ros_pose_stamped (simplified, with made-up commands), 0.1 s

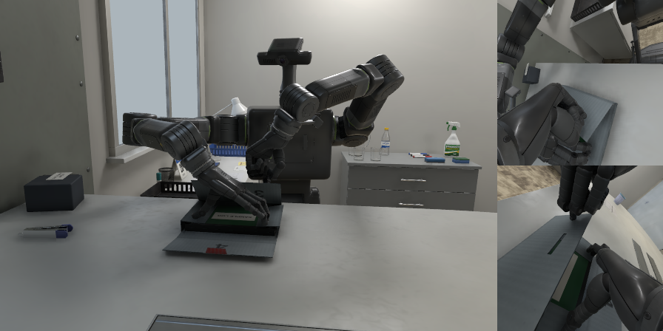R 503 -200 21, 1 1 -100, 17 98 1, 96, tips 15 -36 106, 21 130 107, 4 131 108, -12 131 105, -31 125 84. L 426 -112 89, 28 -5 -96, 70 69 17, 0, tips 21 -43 80, 18 -44 123, 6 -43 74, -10 -40 67, -22 -38 60. Camera 1375 -188 346, -98 3 -21, 3 100 0
right_pose: {position: {x: 0.5029, y: -0.2002, z: 0.0206}, orientation: {x: 0.087, y: 0.996, z: 0.004, w: 0.004}}
right_gripper: {position: 0.0960}
right_thumb: {thumb_x: 0.0154, thumb_y: -0.0363, thumb_z: 0.1061}
right_index: {index_x: 0.0212, index_y: 0.1300, index_z: 0.1069}
right_middle: {middle_x: 0.0043, middle_y: 0.1306, middle_z: 0.1079}
right_ring: {ring_x: -0.0122, ring_y: 0.1310, ring_z: 0.1047}
right_little: {little_x: -0.0306, little_y: 0.1249, little_z: 0.0836}
left_pose: {position: {x: 0.4261, y: -0.1117, z: 0.0886}, orientation: {x: 0.390, y: 0.909, z: 0.033, w: 0.143}}
left_gripper: {position: 0.0000}
left_thumb: {thumb_x: 0.0208, thumb_y: -0.0435, thumb_z: 0.0804}
left_index: {index_x: 0.0178, index_y: -0.0444, index_z: 0.1233}
left_middle: {middle_x: 0.0060, middle_y: -0.0434, middle_z: 0.0745}
left_ring: {ring_x: -0.0101, ring_y: -0.0400, ring_z: 0.0666}
left_little: {little_x: -0.0220, little_y: -0.0383, little_z: 0.0600}

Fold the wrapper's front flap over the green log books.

right_pose: {position: {x: 0.5024, y: -0.2007, z: 0.0179}, orientation: {x: 0.088, y: 0.996, z: 0.001, w: 0.002}}
right_thumb: {thumb_x: 0.0155, thumb_y: -0.0354, thumb_z: 0.1067}
right_index: {index_x: 0.0213, index_y: 0.1297, index_z: 0.1074}
right_middle: {middle_x: 0.0031, middle_y: 0.1277, middle_z: 0.1093}
right_ring: {ring_x: -0.0122, ring_y: 0.1311, ring_z: 0.1046}
right_little: {little_x: -0.0304, little_y: 0.1250, little_z: 0.0835}
left_pose: {position: {x: 0.4316, y: -0.1124, z: 0.0626}, orientation: {x: 0.390, y: 0.909, z: 0.034, w: 0.144}}
left_thumb: {thumb_x: 0.0215, thumb_y: -0.0438, thumb_z: 0.0804}
left_index: {index_x: 0.0171, index_y: -0.0452, index_z: 0.1236}
left_middle: {middle_x: 0.0057, middle_y: -0.0438, middle_z: 0.0745}
left_ring: {ring_x: -0.0102, ring_y: -0.0401, ring_z: 0.0666}
left_little: {little_x: -0.0219, little_y: -0.0383, little_z: 0.0599}
